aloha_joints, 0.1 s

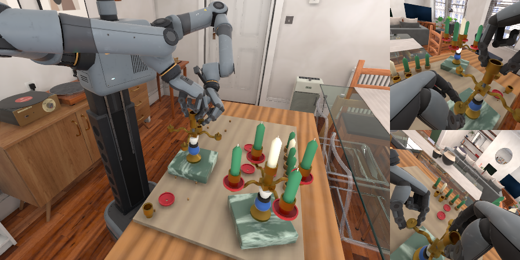R joints 97 61 -84 121 -108 57 -121, 451 13 246, 0 0 -100, 87 50 0, 21, tips 17 26 124, 25 65 125, 6 62 124, -14 43 57. L joints 83 94 -109 129 -109 9 -104, 418 104 167, -11 -67 -73, -99 5 11, 9, tips 16 -26 123, 25 -60 125, 6 -45 64, -14 -43 56. Torso joints 742. Base. Camera 869 -441 567, -57 63 -53, 75 67 -1
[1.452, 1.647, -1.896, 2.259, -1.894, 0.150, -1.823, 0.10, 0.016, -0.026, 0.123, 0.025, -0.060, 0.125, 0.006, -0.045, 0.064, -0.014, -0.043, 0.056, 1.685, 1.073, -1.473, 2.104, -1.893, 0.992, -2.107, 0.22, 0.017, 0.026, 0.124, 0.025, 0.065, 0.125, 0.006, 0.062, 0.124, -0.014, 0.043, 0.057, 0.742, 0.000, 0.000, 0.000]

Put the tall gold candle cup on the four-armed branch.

[1.449, 1.646, -1.892, 2.259, -1.900, 0.151, -1.817, 0.00, 0.020, -0.045, 0.118, 0.024, -0.041, 0.117, 0.006, -0.045, 0.064, -0.013, -0.042, 0.057, 1.682, 1.068, -1.475, 2.106, -1.901, 0.992, -2.100, 0.06, 0.019, 0.041, 0.120, 0.024, 0.054, 0.122, 0.006, 0.057, 0.122, -0.014, 0.043, 0.057, 0.742, 0.000, 0.000, 0.000]
